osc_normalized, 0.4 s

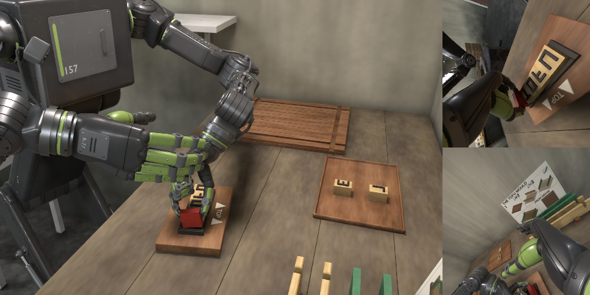R 536 -171 297, 10 97 -23, 99 -13 -11, 96, tips 15 -12 123, 21 106 124, 4 106 125, -13 107 122, -28 104 102. L 459 -57 63, 41 -45 -79, 86 47 18, 21, tips 15 -22 124, 15 -71 125, 6 -45 62, -10 -43 56, -22 -42 50. Base. Camera 923 -562 538, -55 71 -44, 80 61 0

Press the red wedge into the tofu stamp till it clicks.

[0.000, 0.000, 0.000, 0.000, 0.000, 0.000, -1.00, 0.000, 0.000, 0.000, 0.000, 0.000, 0.000, 0.000, 0.000, 0.000, 0.000, 0.000, 0.000, 0.000, 0.000, 0.000, -0.008, -0.008, -0.027, -0.050, 0.094, 0.000, 0.89, 0.000, 0.000, 0.000, 0.000, 0.000, 0.000, 0.000, 0.000, 0.000, 0.000, 0.000, 0.000, 0.000, 0.000, 0.000, 0.000, 0.000, 0.000]
